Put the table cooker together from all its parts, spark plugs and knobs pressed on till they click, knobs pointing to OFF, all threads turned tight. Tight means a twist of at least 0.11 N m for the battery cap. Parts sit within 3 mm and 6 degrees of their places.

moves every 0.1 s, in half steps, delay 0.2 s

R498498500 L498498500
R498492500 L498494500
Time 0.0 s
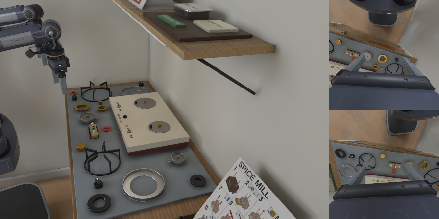C530 R399623502500600500446500584110e327578477 L353623577500600500446500584110e277581588

R496480499e500482500 L498480500e500482500
R496464499e498464500 L496462499e500464500
R498452500e500454500 L496450499e500454500
R498454500e501456502 L498454500e500458500
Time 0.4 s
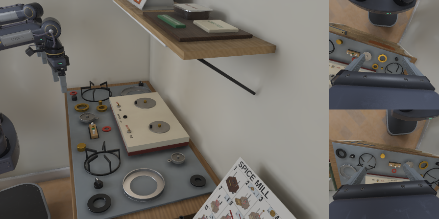C530 R399620502500600500446500584110e327578477 L353620578500600500446500584110e277580588

R498462500e500458500 L500464500e500458500
R498478500e499472498 L498480500e498472501
hold
hold
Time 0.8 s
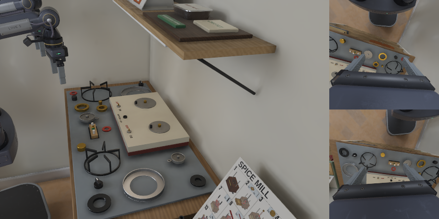C530 R400611502500600500446500584110e327568477 L353611577500600500446500584110e277571588

hold
hold
hold
B504496496
B512488486
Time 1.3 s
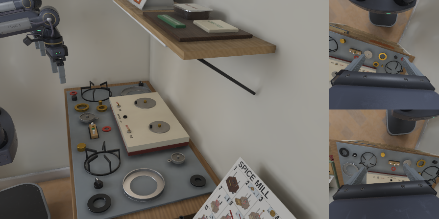C530 R400611502500600500446500584110e327567477 L353611577500600500446500584110e277569588

B522477475
B531467465
B537460458
B540456453
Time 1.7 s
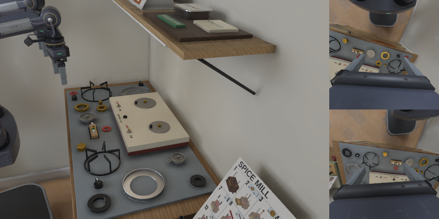C530 R404611497500600500449500586110e332567473 L360611573500600499449501586110e286569587

B540457453
B536462458
B529469465
B520479476
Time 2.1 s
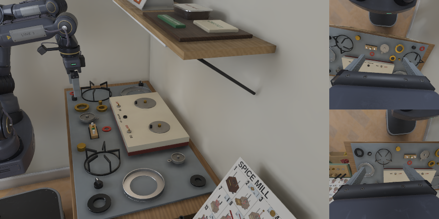C530 R425612473500600500461500592110e348567460 L391611555499600500461500592110e318569579

B509490489
hold
hold
hold
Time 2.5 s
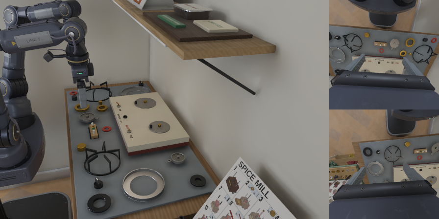C530 R434611459500600500468499595110e356567452 L406611543499600500468500595110e335569573

hold
hold
hold
hold
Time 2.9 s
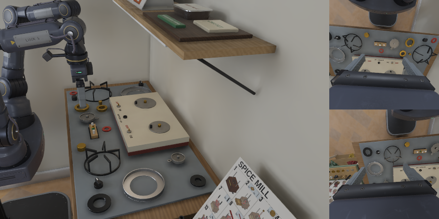C530 R433611460500600500468500595110e357567452 L406611544500600500467500595110e335569573

R500506500500498500500 L500504506500502500500
R506516500500496498500 L506508514500504500460
R516534502500494498500 L514518528500506500460
R524548504502490496460 L520526538500508498460
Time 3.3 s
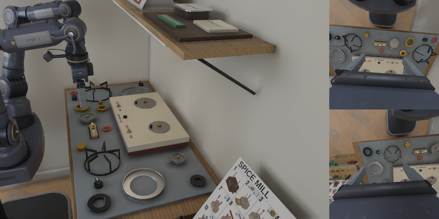C530 R434612459500600500467500594110e357567452 L406612544499600500468500595110e335569573

R532566502502488496460 L528538554500512498500
R538580502502484496460 L534544566500516498500
R544592504502482494500 L539550576502518498460
R548596506502482494460 L543554580502518498460
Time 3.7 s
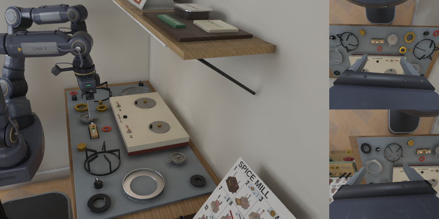C530 R440624460502600501460500592106e360567453 L412618554500600500475500597088e336570575

R548596506504480494460e552508544 L543554580500518498460
R548598504504480494460e558514542 L543554580500520498460
R546598504504482492468e562518536 L543554580500520498460
R548598504504482492500 L543554580502518498464
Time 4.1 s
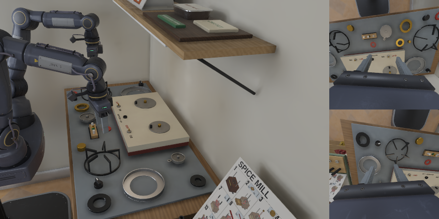C530 R450645461504600504447499585048e369568461 L421630571501600500489501599066e342572578

R548596504504480494500 L543554578502518498500
R548598504504480494500 L543556578500520498500
R546598504504482494500 L545558580500520498500
R544596506504482494500 L543558580500518498500
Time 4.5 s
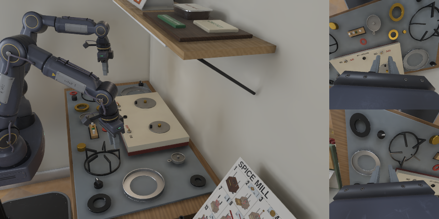C530 R460666462507599507436499577023e384573467 L431642587502600500503500600023e350577582

R538586504502484494500 L541558576500518496500
R532576504502488496500e558542508 L541560576500518496500
R522560504502490496500e546536508 L541562574500518498500
R516548502 L541566574502516498500
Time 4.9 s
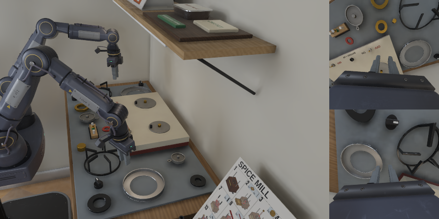C530 R469686462509599510428500569023e399582468 L441655604503600499517501599023e361585588

R510532500502496498500 L540570572502516498500
R504518500 L536572568500516498500
L532576558500514498500
L526580548500512498500
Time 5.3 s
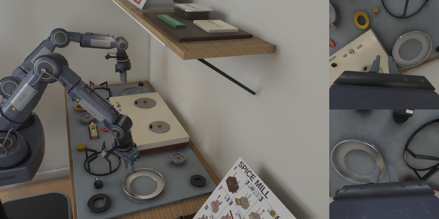C530 R473695463510599512425500566023e406588469 L450669620504600499529500596023e372598595

L516578528
L506576514
L500562504
L498548500
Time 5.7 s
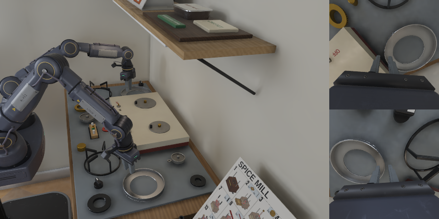C530 R473696463510599512425500566023e407588469 L455686628504600498535501593023e380613600

R498500500 L498532500
L498520500
hold
L498500498500502498500
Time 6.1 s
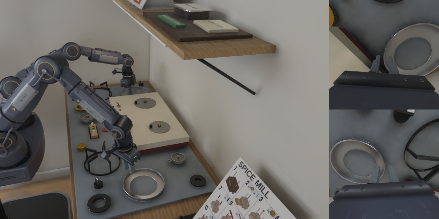C530 R473696463510599512425500566023e407588469 L455696629505600498535500594023e381617601

hold
L498498498500500500500
hold
hold
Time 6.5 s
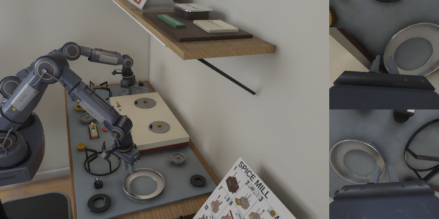C530 R473696463510599512425500566023e407588469 L455696629505600498536500593023e381617602

hold
hold
hold
R496496498 L496496498
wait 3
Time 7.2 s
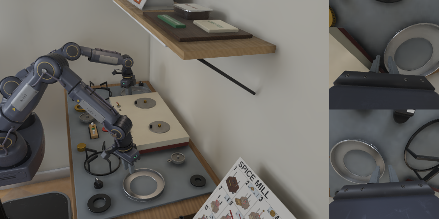C530 R472696463510599512425500566023e407588469 L455696628505600498536500593023e381617602

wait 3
L498502500
L500508502
L500516502
L498520500
L498522500
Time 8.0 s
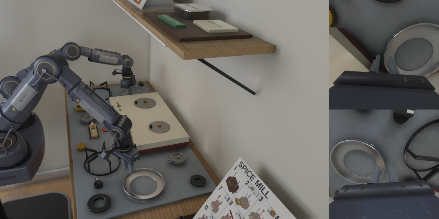C530 R472696463510599512425500566023e407588469 L455697629505600498536500593023e381617602

L498520500
L498514500
L498508500
hold
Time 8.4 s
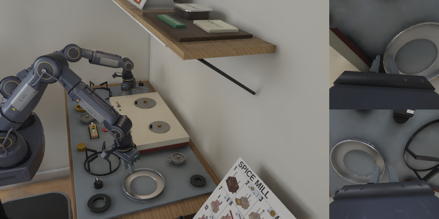C530 R472696463510599512425500566023e407588469 L455702629505600498536500593023e382619602

hold
L498498498500500500477
hold
hold
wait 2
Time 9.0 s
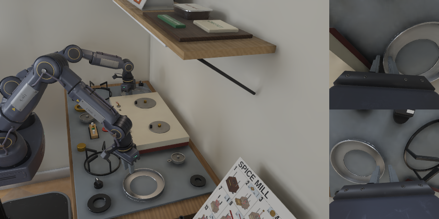C530 R472696463510599512425500566023e407588469 L455703629505600498536500593023e382620602

hold
hold
hold
hold
